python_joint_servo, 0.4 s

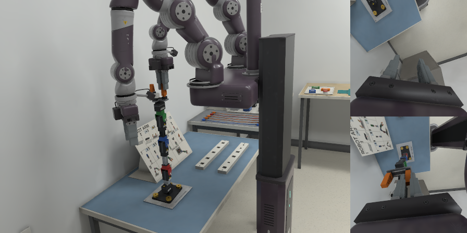R joints -49 20 11 109 0 40 -41, 304 88 535, 0 0 -100, -100 0 0, 13. L joints 52 32 7 133 2 8 -3, 235 414 426, 0 -1 -100, -78 62 -1, 48. Torso joints 957. Base. Camera -364 1106 762, 50 -82 -29, -86 -50 -8
right.servo_j([-0.849, 0.356, 0.200, 1.894, 0.000, 0.695, -0.717])
right.gripper.move(0.013)
left.servo_j([0.912, 0.567, 0.124, 2.314, 0.038, 0.143, -0.047])
left.gripper.move(0.048)
torso.move(0.957)
base.move(0.000, 0.000, 0.000)

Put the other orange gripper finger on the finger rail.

right.servo_j([-0.849, 0.375, 0.217, 1.895, 0.000, 0.659, -0.718])
right.gripper.move(0.000)
left.servo_j([0.911, 0.568, 0.124, 2.312, 0.036, 0.145, -0.044])
